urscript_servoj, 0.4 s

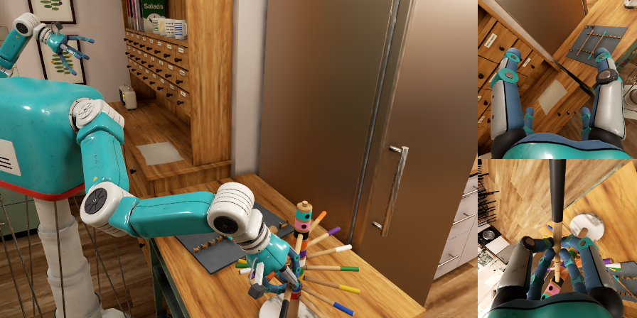R joints -52 46 90 66 -111 81 39, -138 -869 1149, 31 -45 -84, 59 78 -20, 13, tips 0 -14 122, 14 0 122, 0 13 123, -13 0 123. L joints 70 67 -12 128 -77 76 -56, 359 146 1455, 43 -72 -55, -80 -59 14, 126, tips 0 73 123, 73 0 123, 0 -73 123, -73 0 123. Torso joints 623. Base. Camera -629 -966 1628, 84 36 -41, 40 -91 2
servoj([-0.9004, 0.7962, 1.5699, 1.1540, -1.9305, 1.4122, 0.6883]) # right
rq_move(228) # right
set_thumb([0.000, -0.014, 0.122]) # right
set_index([0.014, 0.000, 0.122]) # right
set_middle([0.000, 0.013, 0.123]) # right
set_ring([-0.013, 0.000, 0.123]) # right
servoj([1.2240, 1.1711, -0.2096, 2.2356, -1.3466, 1.3303, -0.9715]) # left
rq_move(0) # left
set_thumb([0.000, 0.073, 0.123]) # left
set_index([0.073, 0.000, 0.123]) # left
set_middle([0.000, -0.073, 0.123]) # left
set_ring([-0.073, 0.000, 0.123]) # left
set_torso([0.623])
set_base([0.000, 0.000, 0.0000])

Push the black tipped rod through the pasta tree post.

servoj([-0.8350, 0.7896, 1.4840, 1.3462, -1.9970, 1.4203, 0.8908]) # right
rq_move(255) # right
set_thumb([0.000, -0.001, 0.115]) # right
set_index([-0.007, 0.004, 0.109]) # right
set_middle([-0.001, -0.013, 0.104]) # right
set_ring([0.011, 0.003, 0.107]) # right
set_base([0.000, 0.000, 0.0001])
